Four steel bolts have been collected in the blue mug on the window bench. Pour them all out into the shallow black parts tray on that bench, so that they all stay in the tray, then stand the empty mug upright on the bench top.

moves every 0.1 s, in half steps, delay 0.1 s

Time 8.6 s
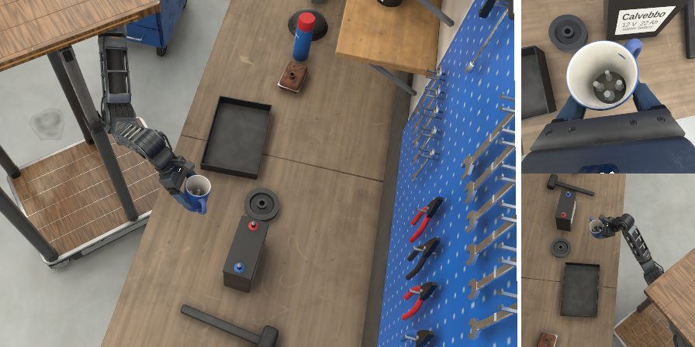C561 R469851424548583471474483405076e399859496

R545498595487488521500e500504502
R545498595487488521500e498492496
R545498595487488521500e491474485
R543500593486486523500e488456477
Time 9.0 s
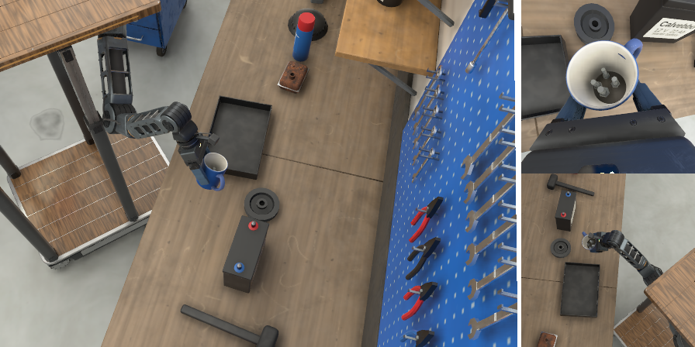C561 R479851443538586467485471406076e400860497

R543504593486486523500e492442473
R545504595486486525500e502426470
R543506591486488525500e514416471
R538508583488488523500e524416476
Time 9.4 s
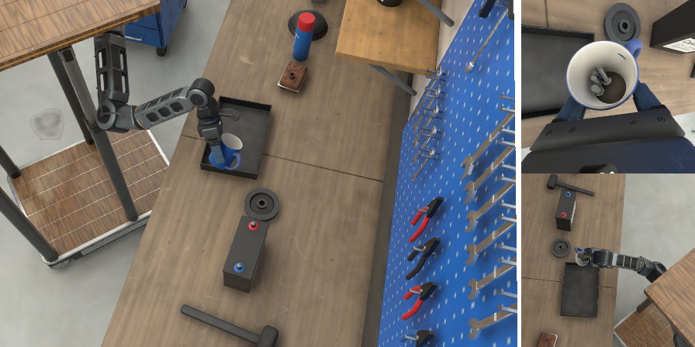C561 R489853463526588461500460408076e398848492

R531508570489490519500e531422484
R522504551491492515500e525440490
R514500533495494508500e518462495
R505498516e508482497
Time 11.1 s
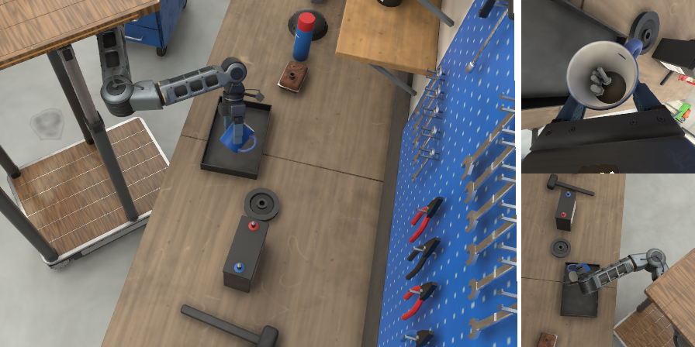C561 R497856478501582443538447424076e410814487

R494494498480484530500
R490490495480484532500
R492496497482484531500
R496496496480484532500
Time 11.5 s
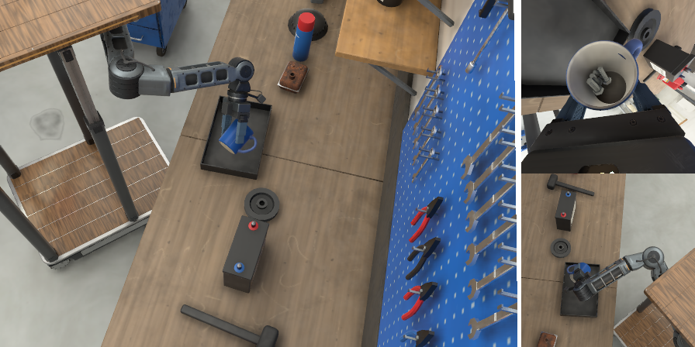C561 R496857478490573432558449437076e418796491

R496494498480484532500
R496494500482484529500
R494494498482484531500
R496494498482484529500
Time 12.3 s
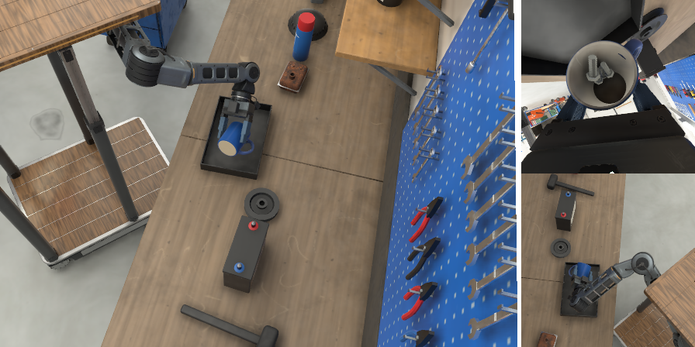C561 R495857476482546413588469465076e431789497

R496492500487490519500
R498492500487490521500
R498492500487490521500
R498490500487490519500
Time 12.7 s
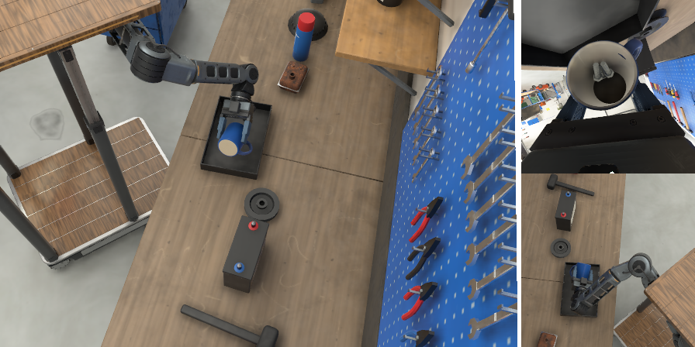C561 R495856476483536408594479474076e435788500

R498490500487488521500
R498490500487488521500
R498492500487490519500
R498492500489492515500
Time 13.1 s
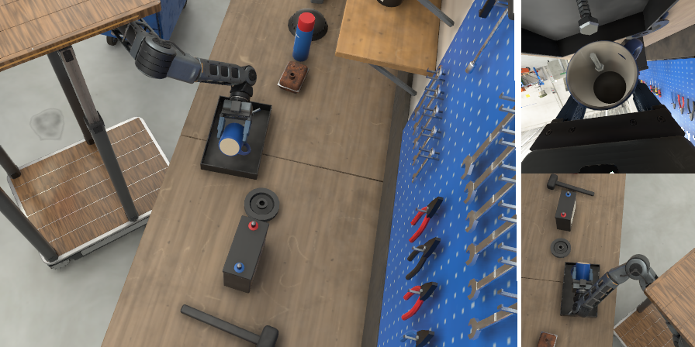C561 R495855475486525404598492483076e439786502

R500494500493496511500
R498494500496498506500
hold
hold
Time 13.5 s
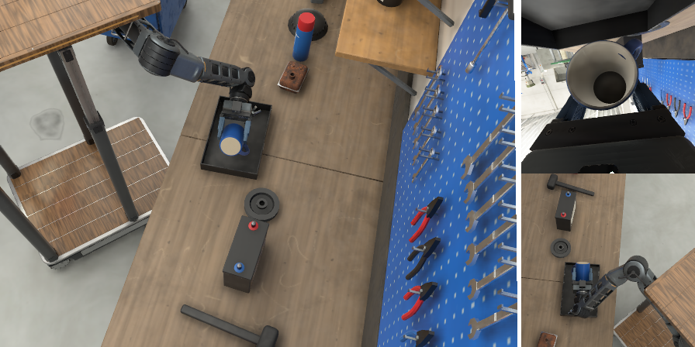C561 R496855475488519403599500487076e441786504

hold
hold
R500484500
R502474498502500496500
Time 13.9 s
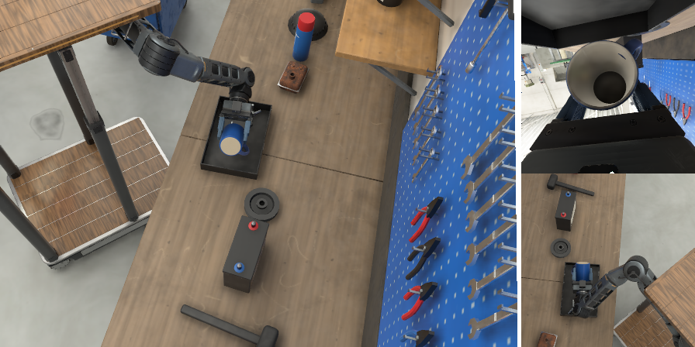C561 R495855475488519403599500488076e441786504

R506472496509504489500
R510478495517510481500e481496489
R516484493520514474500
R517488491522514472500
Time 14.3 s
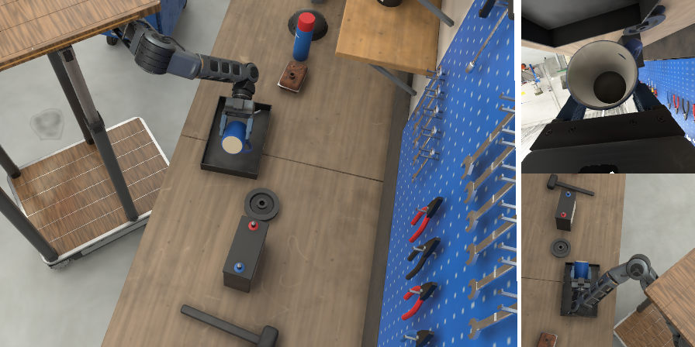C561 R498851474485528405598492482076e438783503

R521490488522514472500
R523492488524514470500
R523496490524512470500
R523494490522512472500
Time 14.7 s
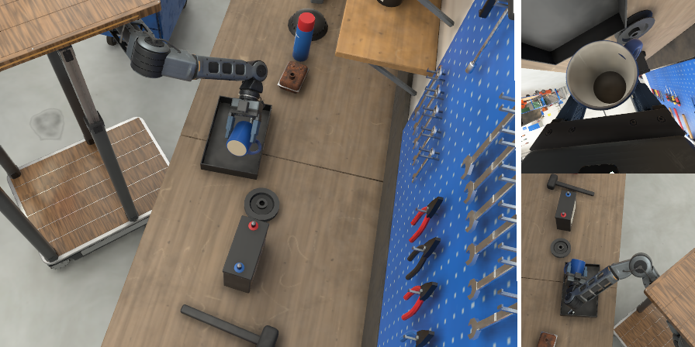C561 R503850472484547413592477470076e435784501

R525496490522514472500
R527498492524514472500
R525496490524514470500
R527496490524514470500
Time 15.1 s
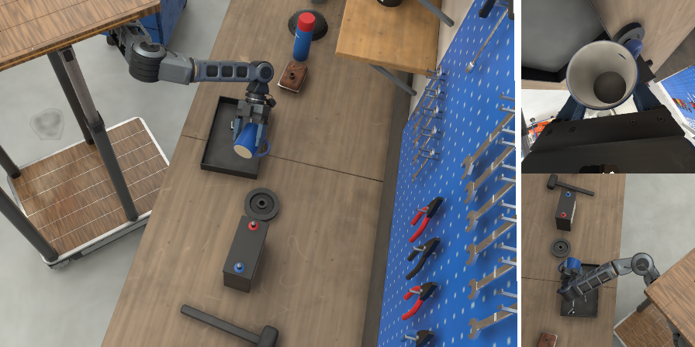C561 R509850470486564425583465456076e433787499

R529498490524514472500
R529498490524514472500e495528490
R529496490522514470500
R529498490522512470500
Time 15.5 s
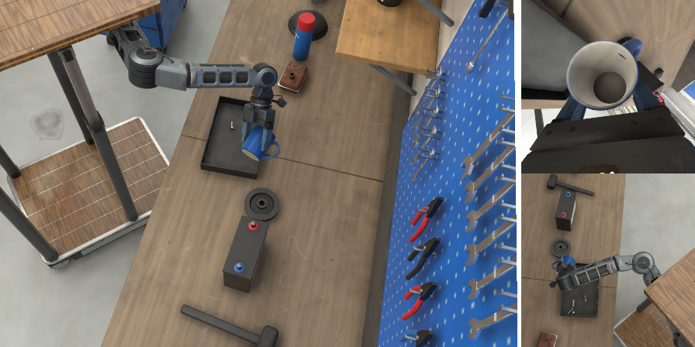C561 R516851468494579439569459441076e431791497

R531496490522512470500
R531496490524514472500
R533498492524514472500
R535498489524514470500
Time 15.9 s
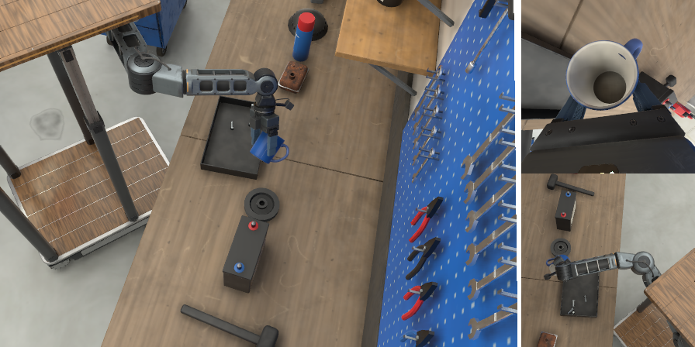C561 R523851465505588453554458427076e430796495

R535498489524514470500
R535496487524514470500
R535498489522514470500
R537498487522514470500
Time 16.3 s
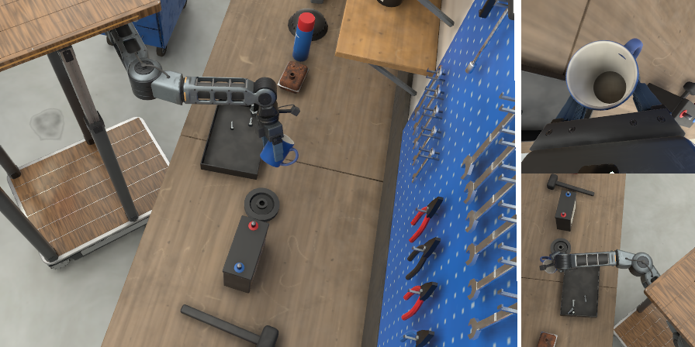C561 R531852463520592467537462415076e431802495

R537500487524514472500
R539502487524514472500
R541504485524514470500
R541506485522514470500
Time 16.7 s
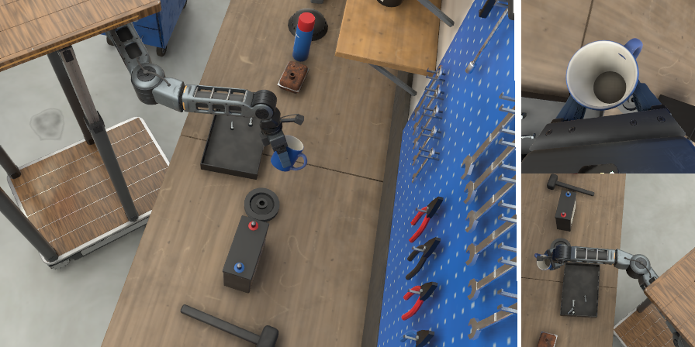C561 R540853460536591481522472407076e432808495

R541510485522514470500
R541516487524514470500
R537526485524514470500
R533536488522514472500
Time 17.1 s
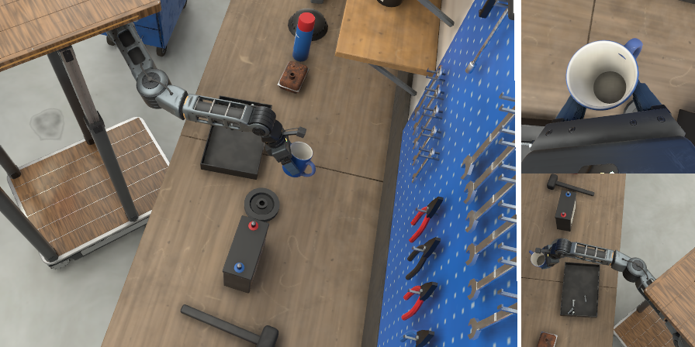C561 R549857456553585492507486401076e435816497

R525548492520512474500
R518556497516510477500
R508556497511506485500
R502546500
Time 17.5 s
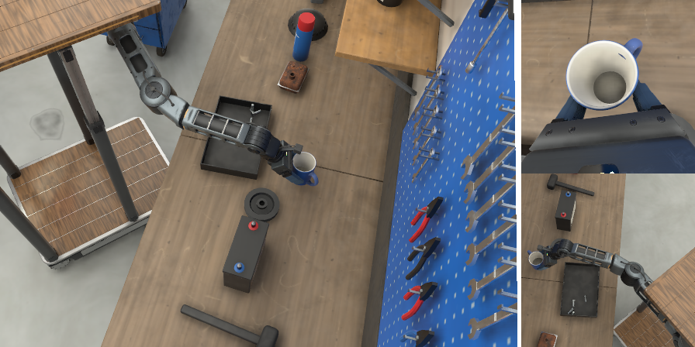C561 R554868455566575498497499400076e436827498

R500534500
R496528500
R496516500
R496506500
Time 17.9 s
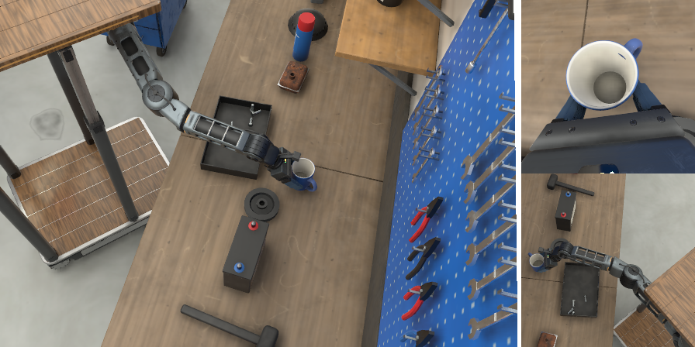C561 R554876454566575498497500400076e437832500

R498500500
hold
hold
R498494500
hold
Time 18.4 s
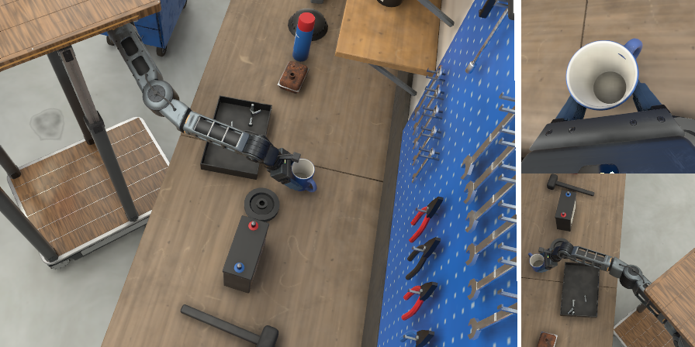C561 R554877454566575499497500400076e437832500

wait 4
R496494500
hold
R496494500500500500518
R498496500
hold
hold
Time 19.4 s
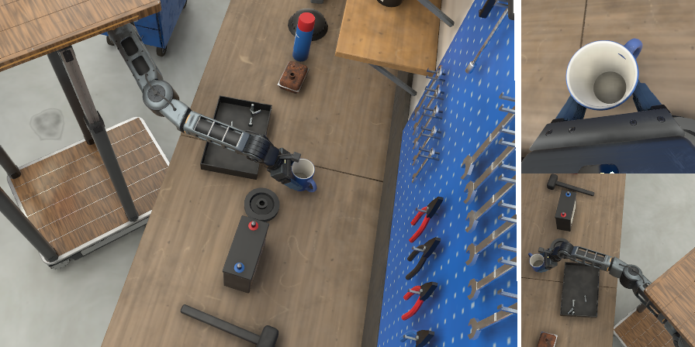C561 R554877454566575498497500400079e437832500

hold
hold
hold
R494490502
R488482503
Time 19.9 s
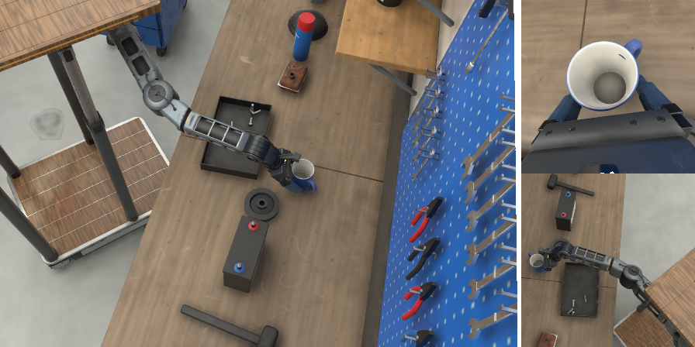C561 R554877454566575498497500400094e438832500

R480460501
R470432500
R462408501
R458398501
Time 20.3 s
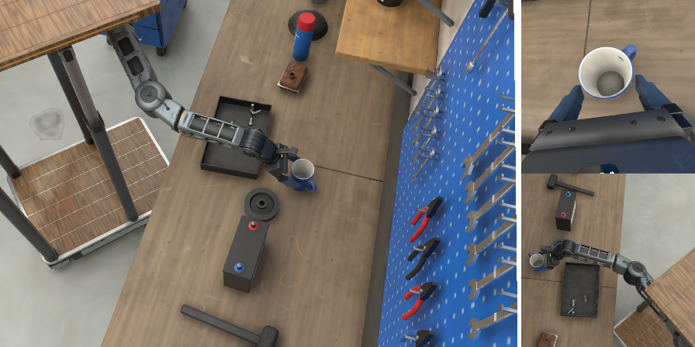C561 R550867454566575498497500400094e432830496

R464400503
R472408502
R482426501
R488448501
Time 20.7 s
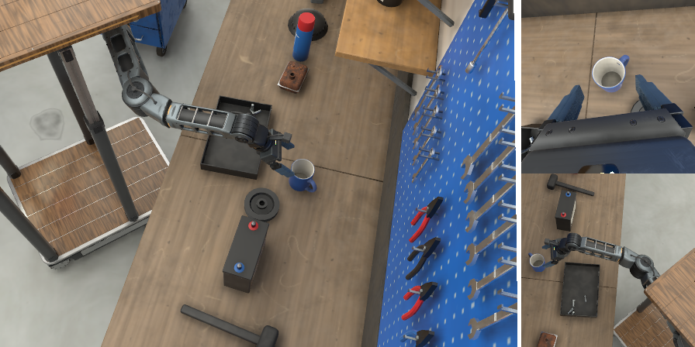C561 R544848455566575498497500400094e424821492

R494472502
R494486500
R496494500
hold
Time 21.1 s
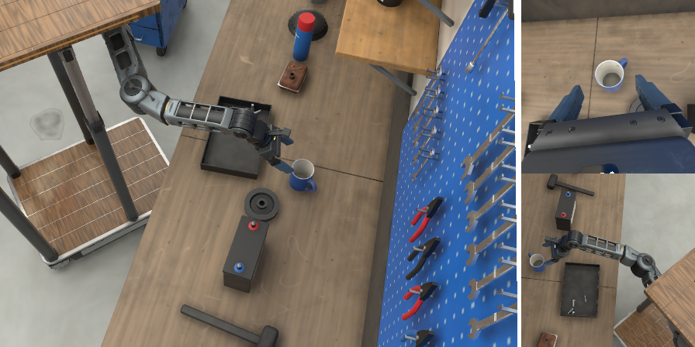C561 R543844455566575498497500400094e424817491

R498496502500502498500
hold
R496496500500500500500
hold
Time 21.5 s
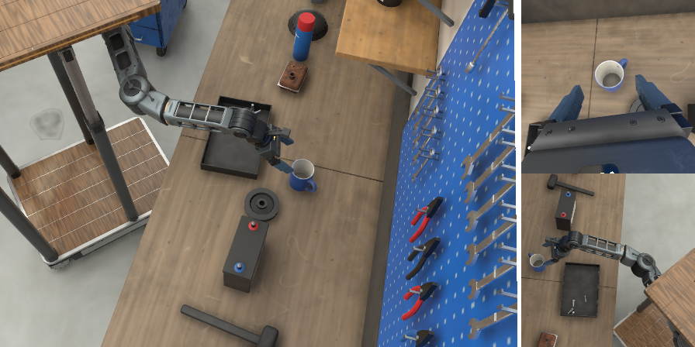C561 R543844455567575498497500400094e423818491

hold
hold
hold
hold
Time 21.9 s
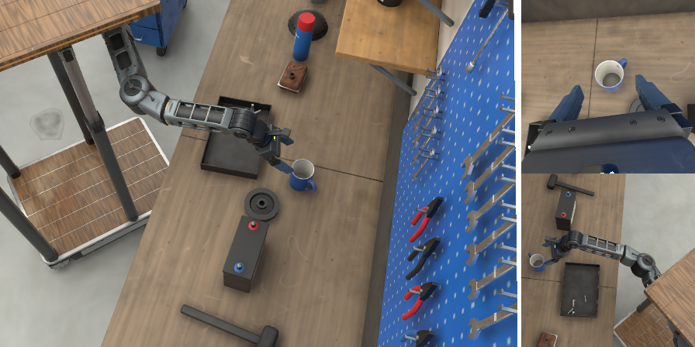C561 R543844455566575498497500400094e423817491

hold
hold
hold
hold
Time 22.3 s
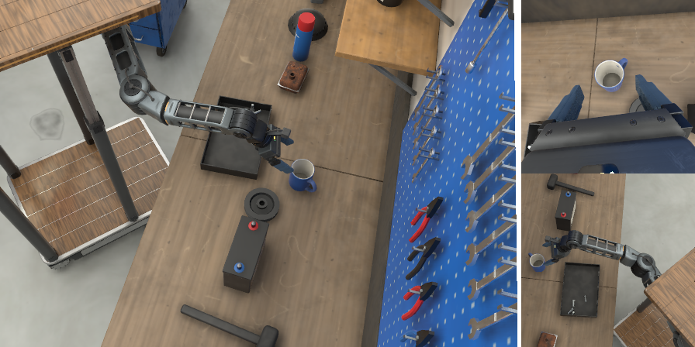C561 R543844455566575498497500400094e423817491

done
